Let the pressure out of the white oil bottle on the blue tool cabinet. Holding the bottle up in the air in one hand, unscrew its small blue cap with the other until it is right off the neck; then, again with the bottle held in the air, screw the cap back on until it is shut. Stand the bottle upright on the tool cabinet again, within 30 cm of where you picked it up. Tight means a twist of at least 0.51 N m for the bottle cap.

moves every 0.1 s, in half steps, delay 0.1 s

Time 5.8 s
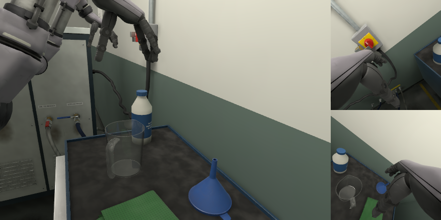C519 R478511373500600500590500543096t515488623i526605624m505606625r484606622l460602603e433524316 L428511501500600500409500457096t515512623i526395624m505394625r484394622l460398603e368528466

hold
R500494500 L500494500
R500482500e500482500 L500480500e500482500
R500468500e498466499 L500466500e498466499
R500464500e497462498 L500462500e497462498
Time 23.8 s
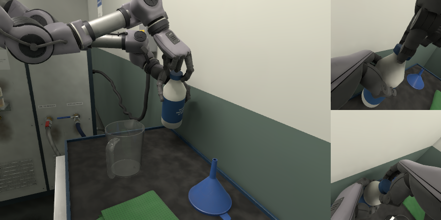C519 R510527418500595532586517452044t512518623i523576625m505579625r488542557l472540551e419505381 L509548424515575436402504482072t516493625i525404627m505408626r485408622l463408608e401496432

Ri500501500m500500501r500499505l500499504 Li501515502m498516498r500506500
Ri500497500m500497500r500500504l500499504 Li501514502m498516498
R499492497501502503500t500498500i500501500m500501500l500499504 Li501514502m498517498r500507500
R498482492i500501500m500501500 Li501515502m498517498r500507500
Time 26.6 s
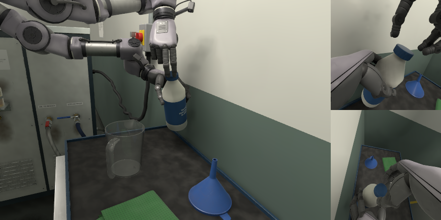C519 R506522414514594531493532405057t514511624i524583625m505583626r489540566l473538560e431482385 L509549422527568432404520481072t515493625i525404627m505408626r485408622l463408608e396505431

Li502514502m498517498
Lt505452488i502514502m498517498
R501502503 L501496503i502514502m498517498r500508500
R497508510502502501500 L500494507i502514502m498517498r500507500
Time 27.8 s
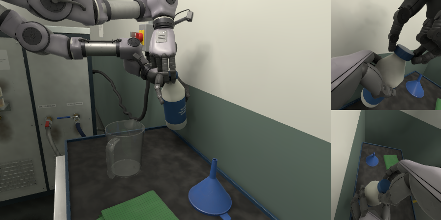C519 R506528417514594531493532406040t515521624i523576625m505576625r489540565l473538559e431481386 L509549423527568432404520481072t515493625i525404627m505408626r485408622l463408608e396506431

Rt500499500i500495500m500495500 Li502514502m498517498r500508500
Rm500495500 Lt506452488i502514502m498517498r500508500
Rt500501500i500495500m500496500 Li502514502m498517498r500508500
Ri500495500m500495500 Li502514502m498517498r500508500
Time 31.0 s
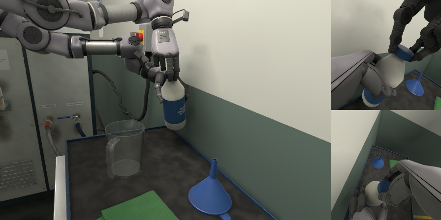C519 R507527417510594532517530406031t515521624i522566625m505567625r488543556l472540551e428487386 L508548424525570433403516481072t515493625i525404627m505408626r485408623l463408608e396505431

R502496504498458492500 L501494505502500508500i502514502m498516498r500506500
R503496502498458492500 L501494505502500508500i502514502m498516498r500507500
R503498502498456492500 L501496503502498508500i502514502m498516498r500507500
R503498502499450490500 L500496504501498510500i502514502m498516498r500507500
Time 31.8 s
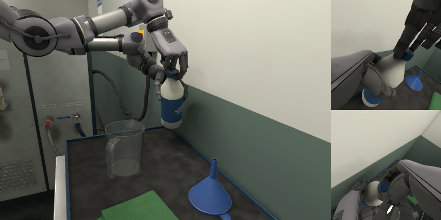C519 R508527419500595533576522439031t515521624i522567625m505567625r488543556l472540551e420502383 L507548425517572433402506481072t514493625i525405627m505408626r485408623l463408608e398502431

Lt507451488i502514502m498516498r499507500
L502496504i502514502m498516498r500507500
Li502514502m498516498r500508501
R498498499500496500500 Li502514502m497516498r500508501
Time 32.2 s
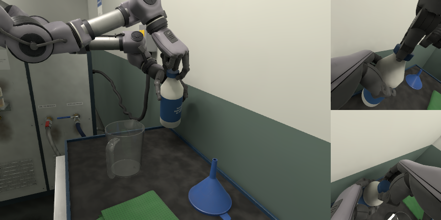C519 R508527419498595533585518451031t515521624i522567625m505567625r488543556l472540551e418504382 L507548426516573433402504481072t514493625i525405627m505408626r485408622l463408608e399501432

R500498500501482498500 L500496504500500504500i502514502m497516498r499508501
R499498502502462492500 L499494506i502514502m497516498r499506500
R498498503504440486500 L497494510500500507500i502514502m497516498r499506500
R496498507504424481500 L495494513501502510500i502514502m497516498r499506500
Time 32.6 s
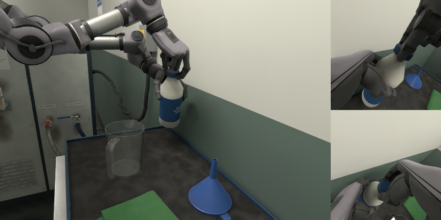C519 R508526419497594533591516463031t516521624i522567625m505567625r488543556l472540551e418506381 L507548426515573433402503482072t515493625i525404627m505408626r485408623l463408608e399501432

R495498509505410475500 L493492517501504510500i502514502m497516498r499507500
R492496509507404472500 L490492517499504509500i502514502m497516498r499507500
R487500511508402470500 L487496518499506506500i502514502m497516498r499507500
R484500511508402467500 L484496519499508506500i502514502m497516498r499508501
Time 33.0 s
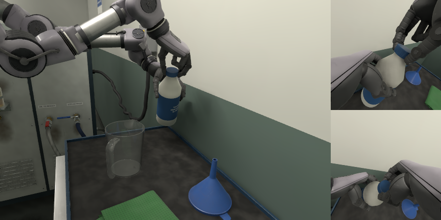C519 R507526422492594532598500521031t516521624i522567625m505567625r488543556l472540551e417513374 L504547428509574433401498484072t515493625i525404627m505408626r485408622l463408608e399500433

R480500514509404466500 L482494522498508503500i502514502m497516498r499508501
R479498516507404465500 L482494522497510501500i502514502m497516498r499508501
R476502516507404465500 L481498524497512501500i502514502m497516498r499507500
R476500516505408464500 L481496524498512499500i502515502m497516498r499506500
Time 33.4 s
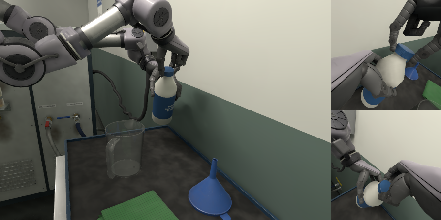C519 R502526425493595532559478578031t516521624i522567625m505567625r488543556l472540551e423515365 L500547431503574432401496490072t516493625i525404627m505408626r485408623l463408608e398501436

R472502516504408463500 L479498524497512498500i502515502m497516498r499506500
R471502518504408463500 L476498525498512496500i502515502m497516498r499507500
R470502519502408462500 L476498525499514495500i502515502m497517498r500507501
R466502522500408461500 L473498526499516495500t504452487i502515502m497517498r500508501
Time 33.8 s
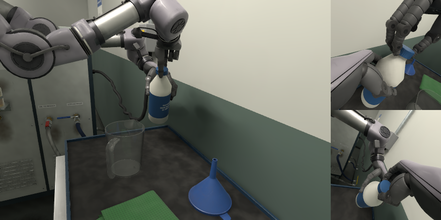C519 R497526429498595531494469595031t516521624i522567625m505567625r488543556l472540551e431509363 L496548435499573431400497498071t517492625i525404627m505408626r485408622l463408608e397502440

R462502524497410461500 L472500528499516495500i502515502m497517498r500507501
R460502528496408460500 L470502531500516493500t503453487i502515502m497517498r500506500
R459502529494410459500 L472502532500516493500i502515502m498517498r500506500
R460502528491414460500 L472502532500516493500t502453487i502515502m498518498r500506500
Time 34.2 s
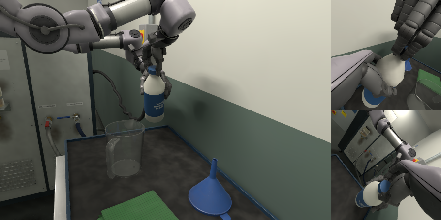C519 R489527434505595531430481569031t515521624i522567625m505567625r488543556l472540551e435496371 L490549440494573432400501509071t517492625i525403627m505408626r485408623l463408608e395503445

R467500525490428466500 L478502526500514493500i502515502m498518498r500507501
R475500518492448474500 L482502519500510493500i502515502m498518498r500507501
R485500510495466485500 L489498510500508496500i502515502m498518498r500508501
R490500506496478491500 L493498508i502515502m498518498r500507500
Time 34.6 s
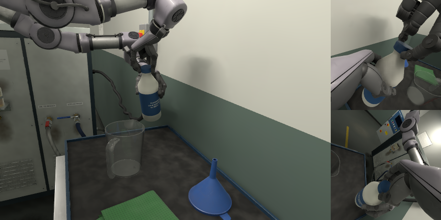C519 R483527439512594531404504526031t515520624i522567625m505567625r488543556l472540551e433485381 L485550445491573432402505519071t515491625i525404627m505407626r485407623l463408608e394503450

Li502515502m498518498r500506500
R499500502 L501498503i502515502m497518498r500507500
Lt504454488i502515502m497518498r500508501
Li502515502m497518498r500508501
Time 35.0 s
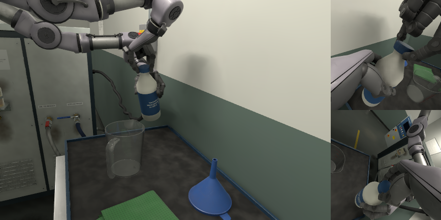C519 R481527439513594531402508517031t514520624i522566625m505567625r488543556l472540551e433482383 L484550446490573432402505521071t515491625i525404627m505407626r485407623l463408608e394503451

R499498502 L501498503i502515502m497518498r500508501
R496496507 L498500511i502515502m497518498r500507500
R493492512 L494504518i502515502m497518498r500507500
R490488517 L494506526i502514502m497518498r500507500
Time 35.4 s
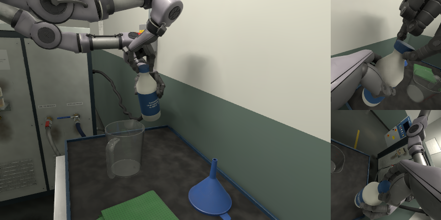C519 R481527440513594531402508517031t514520624i522566625m505567625r488543556l472540551e432482383 L483550447490573432402506521071t514491625i525404627m505407626r485407623l463408608e394503452

R489488519 L493508528i502514502m497518498r500508501
R489488519 L493506528i502514502m497519498r500508501
R491490515 L494502522501500498500i502515502m497519498r500508501
R495494509 L498500511i502515502m497518498r500507500
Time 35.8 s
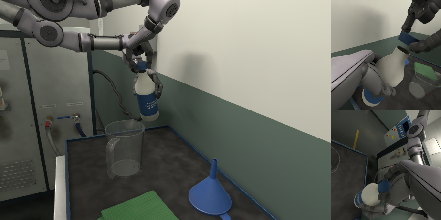C519 R479525443513594530402508517031t514520624i522566625m505567625r488543556l472540551e431481385 L482552452490573432402505520071t514491625i525404627m505407626r485406623l463408608e394501455

Li502514502m497518498r500507500
Lt506454487i502514502m497519498r500507500
L502496504i502514502m497519498r500508501
Li502515502m497519498r500508501
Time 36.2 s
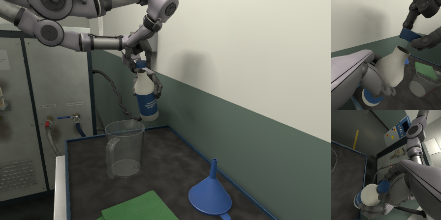C519 R478524445513594530402508517031t514520624i522566625m505567625r488543556l472540551e431481386 L481553453490573432402506521071t515491625i525404627m505407626r485406623l463408608e394500456

Li502515502m497518498r500508501
R503500499 L503496499t505454488i502515502m497518498r500507500
R506504494 L506492494503500502500i502515502m497518498r500506500
R510508487 L510486487507498504500i502515502m497518498r500507500
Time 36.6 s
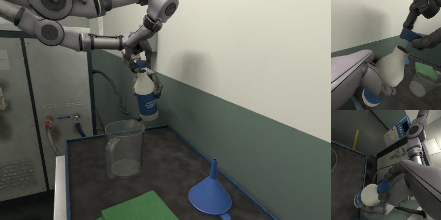C519 R478524444513594531402508517031t514520624i522566625m505567625r488543556l472540551e431481386 L481553453490573432402506521071t515491625i525404627m505407626r485407623l463408608e394500456

R512510484 L511484481i502515502m497518498r500507500
R511508486 L507488481i502515502m497518498r500508501
L506492490i502515502m497518498r500508501
Li502515502m497518498r500508501
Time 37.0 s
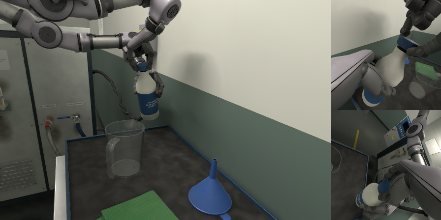C519 R480526442513594531402508517031t514520624i522566625m505567625r488543556l472540551e432481384 L483551450489575434402503520071t515491625i525404627m505407626r485407623l463408608e394503452

R500500500 Li502515502m497518498r500507500
Li502515502m497518498r500506500
Li502515502m497518498r500507500
L502496501i502515502m497518498r500507500
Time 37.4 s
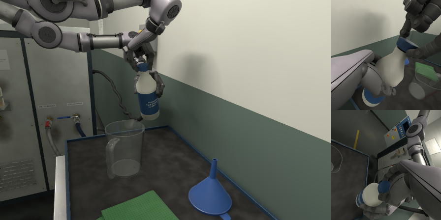C519 R480526441513594531402508517031t514520624i522566625m505567625r488543556l472540551e432482384 L483551449489575434402503520071t515491625i525404627m505407626r485407623l463408608e394502452

R503500499 L502494497i502515502m497518498r500508501
R505502496 L504494493503500499500i502515502m497518498r500508501
R507504492 L506492490i502515502m497518498r500508501
R507506488 L507490488501500498500i502515502m497518498r500507500
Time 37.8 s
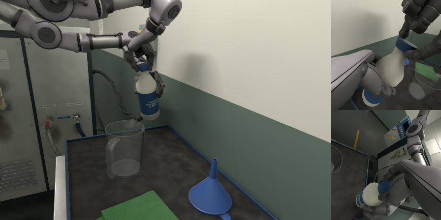C519 R481526441513594531402508517031t514520624i522566625m505567625r488543556l472540551e432482383 L483550448489575435402503520071t515491625i525404627m505407626r485407623l463408608e394503451

R507508488 L506490485i502515502m497518498r500506500
R507508488 L505490487i502515502m497518498r500506500
L505492491i502515502m497518498r500507500
Li502515502m497518498r500508501
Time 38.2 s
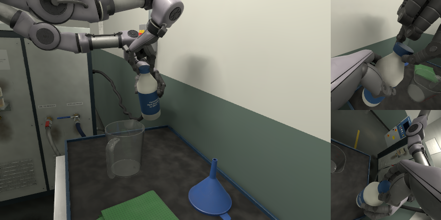C519 R482528439513594531402508517031t514520624i522566625m505567625r488543556l472540551e433483382 L484549446490575435402504520071t515491625i525404627m505407626r485407623l463408608e394504449

R502502501 Li502515502m497518498r500508501
Lt504454488i502515502m497518498r500508501
Li502515502m497518498r500507500
R502502501500502500500 L502494501i502515502m497518498r500507500
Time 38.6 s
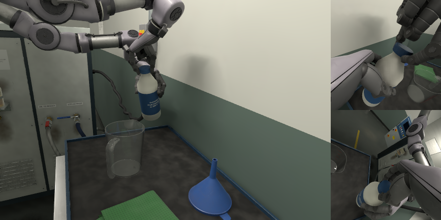C519 R482528438513594531402508517031t514520624i522566625m505567625r488543556l472540551e433483382 L484549445490575435402504520071t515491625i525404627m505407626r485407623l463408608e394504449

R507500497501512505500 L505494499500498500500i502515502m497519498r500507500
R513500494503526511500 L510494494500496500500i502515502m497519498r500507501
R521498489503542518500 L516492489501492503500i502515502m497519498r500508501
R525498485505556526500t510553473 L518492485501490503500i502515502m497519498r500507501
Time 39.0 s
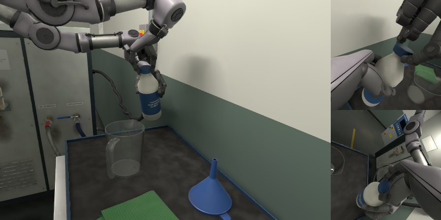C519 R483528438512594530403504525031t513520624i522566625m505568625r488543556l472540551e434484381 L485549445490575434402503518071t514491625i525404627m505407626r485406623l463408608e394504449

R533498480506574534500 L524492479500488504500i502515502m497519498r500507500
R538498479505586538500 L527492479500486504500t506454488i502515502m497519498r500507500
R540496480504590540500 L529492478500484504500i502515502m497519498r500507500
R540498480504592540500 L528492480502484504500i502515502m497519498r500508501
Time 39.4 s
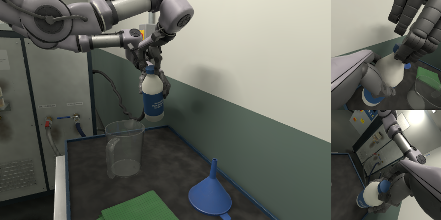C519 R489527434506596529428484568031t515520624i522566625m505567625r488543556l472540551e435495372 L490548440493574433401499510071t514491625i525404627m505407626r485406623l463408608e396503445

R538498479503594539500 L528492480502484504500i502515502m497519498r500508501
R536498479500594539500 L527492481501484503500i502515502m497519498r500508501
R535498481498594538500 L526492483501486503500i502515502m497519498r500507500
R535500481496594537500 L526492483502486501500i502514502m497519498r500507500
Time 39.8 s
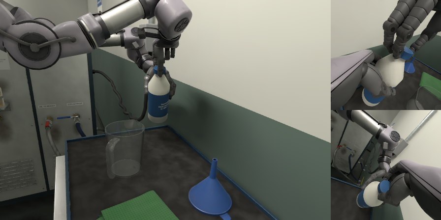C519 R496526430498596529490471595031t515520624i522566625m505567625r488543556l472540551e431507365 L496547436498574433400495499071t514491625i525404627m505407626r485406623l463408608e398502440

R532500482495596536500 L525494482502488501500i502514502m497519498r500507500
R529500482494594534500 L524494484502488501500t506454488i502514502m497519498r500508501
R525500485492596533500 L522494487503488499500i502515502m497519498r500508501
R524500484492598533500 L521494484502490497500i502515502m497519498r500508501
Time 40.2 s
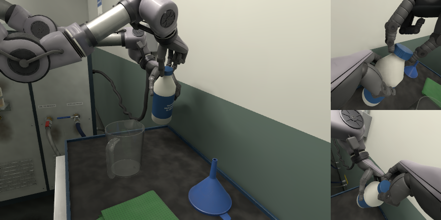C519 R503526426492595530558480579031t516520624i522566625m505567625r488543556l472540551e424514366 L500547432502574433401494490071t514491625i525404627m505407626r485406623l463408608e399500437

R519500483493598531500 L518496485500492496500i502514502m497519498r500507500
R518500485492600530500 L519496488500492496500i502514502m497519498r500507500
R514502488490600529500 L516498489501494494500i502514502m497519498r500507500
R509502489491604527500 L514498488500496493500i502514502m497519498r500508501
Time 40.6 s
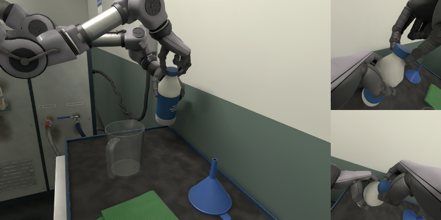C519 R507526423491595531597501523031t516520624i522567625m505567625r488543556l472540551e418512375 L504547428508575434401497484071t514491625i525404627m505407626r485406623l463408608e400499433

R504502489493606524500 L512500488499496490500i502515502m497519498r500508501
R501502491495602520500 L510500492498496487500i502515502m497519498r500508501
R498504492497586517500 L507502492500498488500t506453488i502515502m497519498r500507500
R497502493497572512500 L506500494499500490500i502515503m497519498r499507500
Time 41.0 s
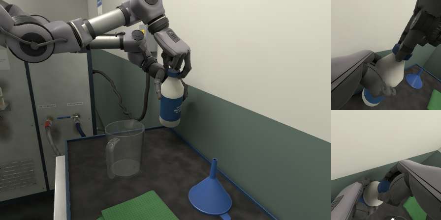C519 R509526420497595531586518452031t516520624i522566625m505567625r488543556l472540551e419503382 L507547426515573434402503481071t515491625i525404627m505407626r485406623l463408608e399501432

R498500496499554509500 L505498496500500493500i502515503m497519498r499507500
R497500498500542507500 L503500499499500495500i502516503m497518498r500507500
R498502496501534505500 L501500498500500496500i502518503m497517498r499506500
R499500497500530504500 L501500498500500496500t507452488i502517503m497516498r499506500
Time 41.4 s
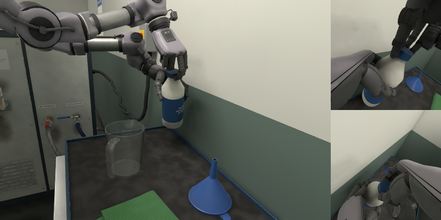C519 R508527419504595530557523421031t514520624i522566625m505567625r488543556l472540551e423495385 L508548425519572433402509481073t514492625i525401626m505408626r485407623l463408608e398502431

R499500497500526504500 L503498499500500496500i502517503m497516498r499506500
R498500499502526504500 L503498499500500496500i502517503m497516498r499506500
R498500499502526504500 L503498499501498494500i502517503m497516498r499507500
R498500499502526504500 Li502517503m497516498r499507500
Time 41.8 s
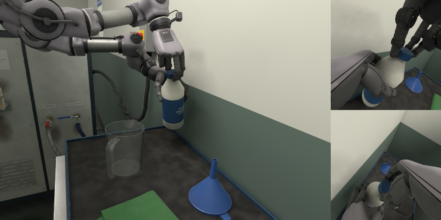C519 R508527418507595530540525412031t510521624i522566625m505568625r488543556l472540551e425491386 L508548424521571433402511482073t514493625i525401626m505408626r485408622l463408608e398503431

R499500497502520504500 L503498499500498496500i502517503m497516498r499507500
R498498499501514503500t517553473i498472488m500471485 Lt508451487i502517503m497516498r499507500
R498500499501510503500 L502498501499498497500i502517503m497515498r499507500
R500500500501510503500 L502498501i502517502m497515498r499507501
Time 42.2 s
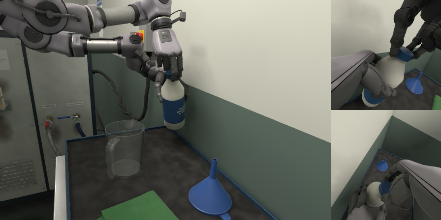C519 R508527418509595530528526408031t507521624i522565625m505568625r488543556l472540551e427488386 L508548424522570433403513482073t514493625i525401626m505409626r485408622l463408608e397504431

R500500500501510503500 Li502517502m497515498r499507501
R500498500502512501500t519553472 L504498500500496496500i502517502m497515498r499506500
R498500499503512502500 Li502517502m497515498r499505500
R498500499502512504500 Li502516502m497514498r499505500
